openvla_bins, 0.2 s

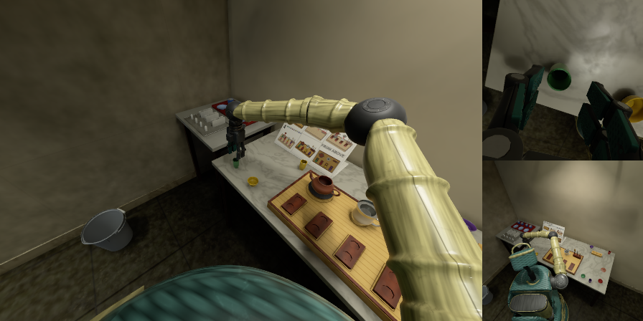R -26 -42 856, 0 75 66, 68 49 -55, 56. Base. Camera 654, 0 -74 -67

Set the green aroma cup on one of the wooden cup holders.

124 130 135 128 128 128 127 128 128 128
